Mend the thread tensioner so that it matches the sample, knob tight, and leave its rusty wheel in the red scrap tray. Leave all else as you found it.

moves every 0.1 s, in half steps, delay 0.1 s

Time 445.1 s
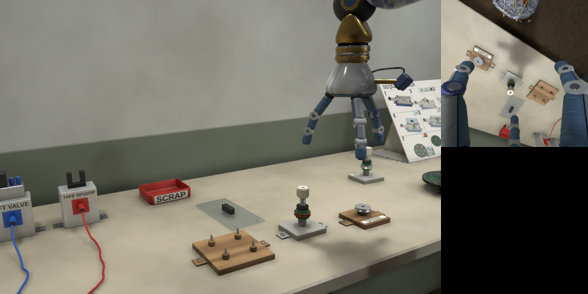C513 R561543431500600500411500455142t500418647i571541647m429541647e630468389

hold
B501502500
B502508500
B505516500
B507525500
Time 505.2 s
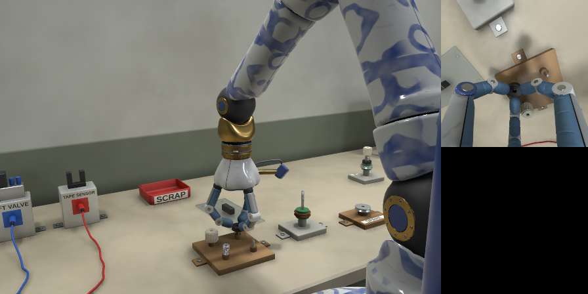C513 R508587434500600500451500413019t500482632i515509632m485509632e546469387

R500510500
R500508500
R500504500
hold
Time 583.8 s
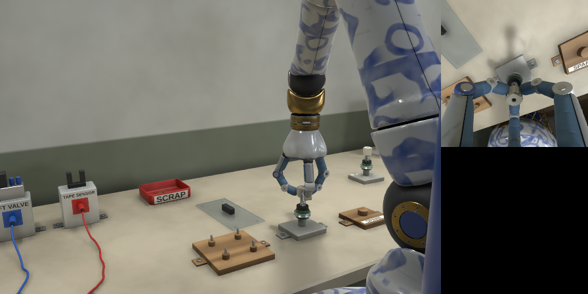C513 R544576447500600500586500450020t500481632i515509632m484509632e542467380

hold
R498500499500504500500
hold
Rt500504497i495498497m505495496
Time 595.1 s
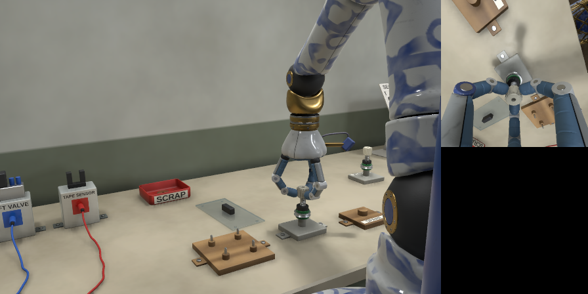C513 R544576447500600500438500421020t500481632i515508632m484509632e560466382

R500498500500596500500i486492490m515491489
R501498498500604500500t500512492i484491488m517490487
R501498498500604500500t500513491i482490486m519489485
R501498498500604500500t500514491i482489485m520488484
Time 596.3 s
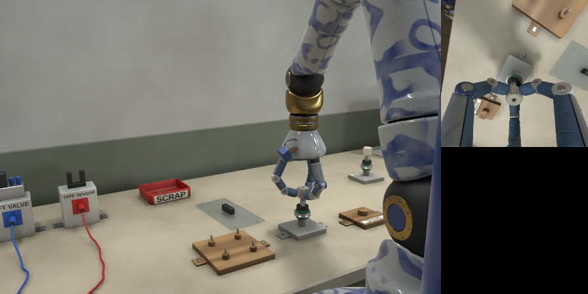C513 R543576447500600500466500594020t500482632i515509632m484510632e552466381

R502498497499604502500
R502498497500604500500
R502498497500602500500
R502498497500586500500
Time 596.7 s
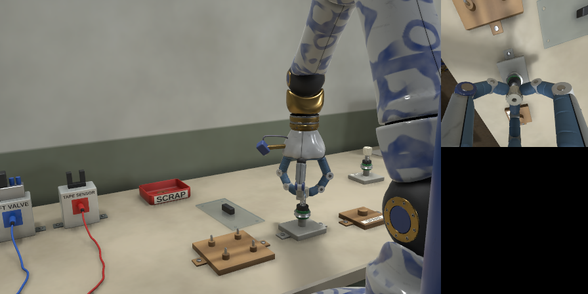C513 R543576447500600500539500592020t500482632i515509632m484510632e550466381

R502498497500568500500
R502498497500558500500
R502498497499556502500
R501498496500556500500
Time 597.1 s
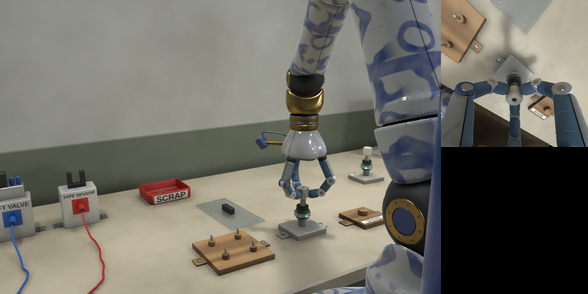C513 R544576447500600500578500563020t500482632i515509632m484510632e548466380

R501498496500556500500
R501500496500558500500
R501500498500558500500t500514490i480490484
R500500497500556500500
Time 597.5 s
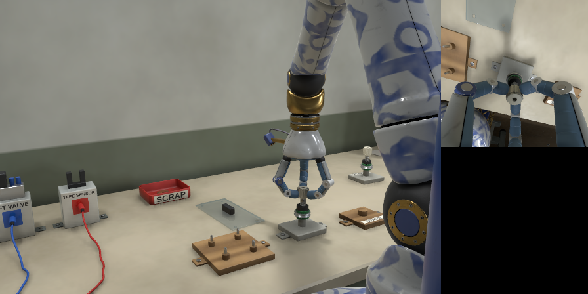C513 R544576447500600500596500528020t500482632i516508632m485510632e546466380

R501500498500554500500
R501500498499542502500i478493485m517485484
R501498498499528502500i476495484
R501498498500520500500i476496484m515483484
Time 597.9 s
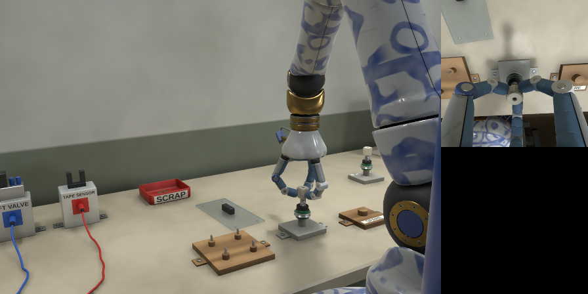C513 R544576447500600500599500486021t500482632i518505632m488513632e544466380

R501498498500520500500
R500500500500496500500i475497484m514482484
hold
hold
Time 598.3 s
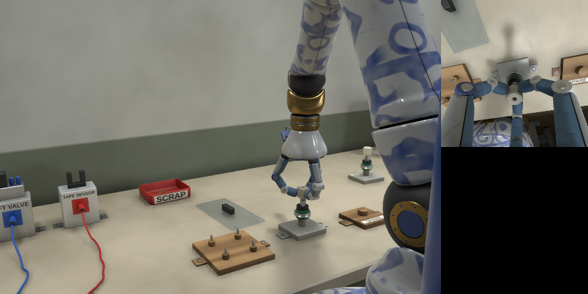C513 R544576447500600500598500478021t500482632i518505632m487513632e544466380

hold
Ri476497484m515482484
Rt500509494i485495491m512490491
Rt500502498i496499498m503497498
Rt500499500i501500500m499500500
Rt500498500m498501500
Rt500498500i501501500
Rt500498500i501502500m497501500
Rt500494500i505505500m493502500
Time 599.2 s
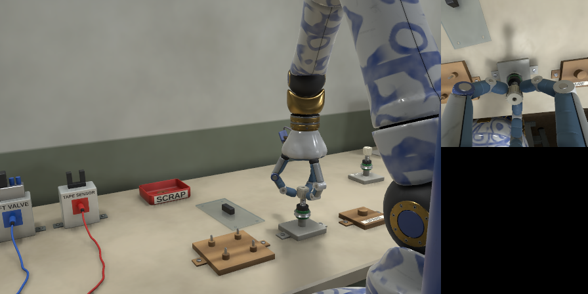C513 R544576447500600500598500481025t500479632i519507633m485514632e544466380

Ri506507499m493501500
Ri504505500m494500500
R500498500
Ri500501501m498499501
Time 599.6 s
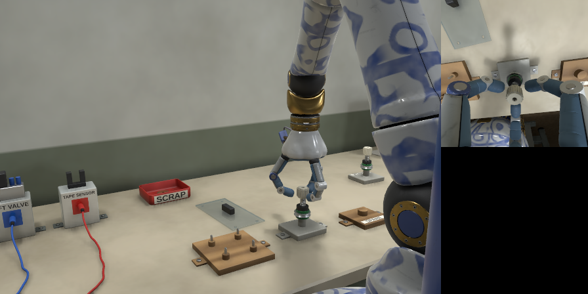C513 R544576447500600500598500481038t500474632i524513632m478514632e544466380

hold
R500494500i499500500m499499500
R500480500
R501462498t500496501i503502500m497502500
R502450497t500492504i508504505m492505505
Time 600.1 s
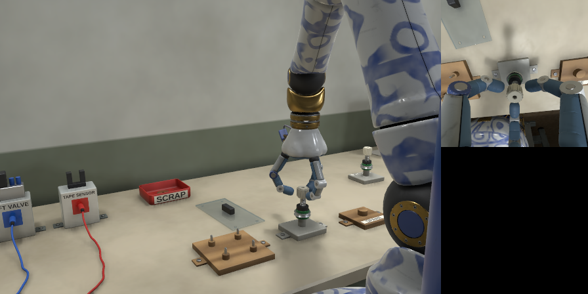C513 R544574447500600500598500481038t500473632i524514633m477513633e545466379

R502442490t500488510i512507512m487507512
R505434472t500485513i512507512m488507512
R506432453i509505509m491505509
R509436438
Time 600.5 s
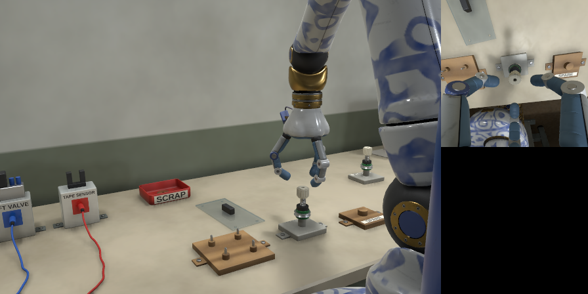C513 R544564446500600500598500481060t500463639i533519641m467519641e549463371

R511446436i501501501
R509454445
R506466460
R502482480
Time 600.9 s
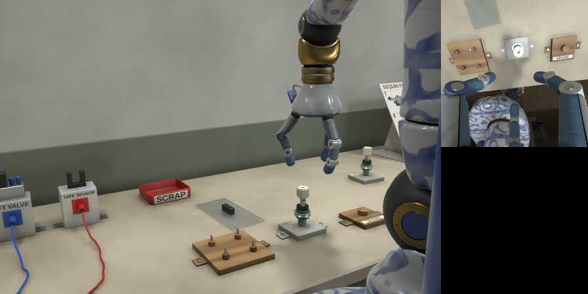C513 R546550432500600501598500481075t500455647i539523647m460523647e559459356

hold
R500500500
hold
hold
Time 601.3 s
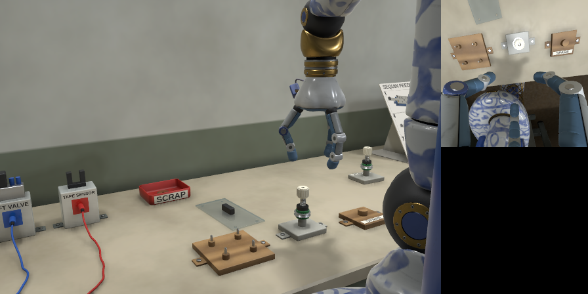C513 R546548430500600500598500481075t500455646i539523646m460523647e561459353

hold
hold
hold
hold
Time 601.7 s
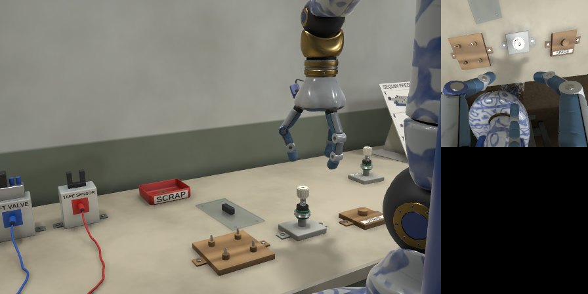C513 R547548430500600500598500481075t500455646i539523646m460523647e560459354

hold
hold
hold
hold
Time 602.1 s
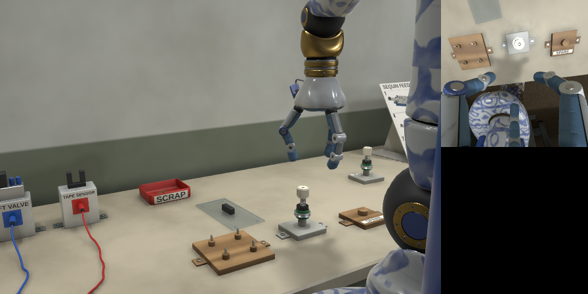C513 R547548430500600500598500481075t500455646i539523646m460523647e560459354

done
